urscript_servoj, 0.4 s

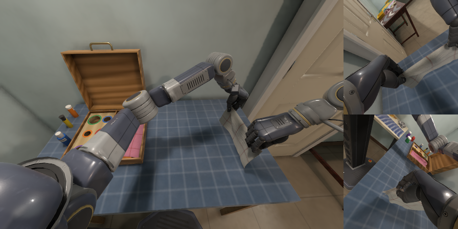R joints 61 82 -67 96 120 -100 -64, 384 -213 154, 0 0 -100, -28 96 0, 0, tips 16 43 123, 22 56 125, 4 55 124, -13 51 122, -28 53 109. L joints -6 85 -60 50 79 -74 -20, 569 -148 151, 0 -1 -100, -33 94 -1, 0, tips 15 -37 125, 21 -51 126, 4 -49 127, -13 -47 122, -28 -90 109. Torso joints 470. Base. Head 14 46. Camera 112 18 533, 67 17 -72, 25 -97 0
servoj([1.0715, 1.4267, -1.1669, 1.6826, 2.0896, -1.7440, -1.1117]) # right
rq_move(255) # right
set_thumb([0.016, 0.043, 0.123]) # right
set_index([0.022, 0.056, 0.125]) # right
set_middle([0.004, 0.055, 0.124]) # right
set_ring([-0.013, 0.051, 0.122]) # right
set_little([-0.028, 0.053, 0.109]) # right
servoj([-0.1056, 1.4826, -1.0479, 0.8692, 1.3741, -1.2859, -0.3512]) # left
rq_move(255) # left
set_thumb([0.015, -0.037, 0.125]) # left
set_index([0.021, -0.051, 0.126]) # left
set_middle([0.004, -0.049, 0.127]) # left
set_ring([-0.013, -0.047, 0.122]) # left
set_little([-0.028, -0.090, 0.109]) # left
set_torso([0.470])
set_base([0.000, 0.000, 0.0000])
set_head([0.2483, 0.8003])

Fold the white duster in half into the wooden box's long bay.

servoj([0.9821, 1.4852, -1.1429, 1.7388, 2.1272, -1.6664, -0.9587]) # right
set_thumb([0.017, 0.051, 0.119]) # right
set_index([0.021, 0.049, 0.122]) # right
set_middle([0.004, 0.053, 0.123]) # right
servoj([0.0274, 1.4877, -1.0223, 1.0154, 1.3999, -1.3629, -0.3201]) # left
set_thumb([0.016, -0.055, 0.119]) # left
set_index([0.020, -0.041, 0.122]) # left
set_middle([0.005, -0.042, 0.123]) # left
set_ring([-0.013, -0.047, 0.121]) # left
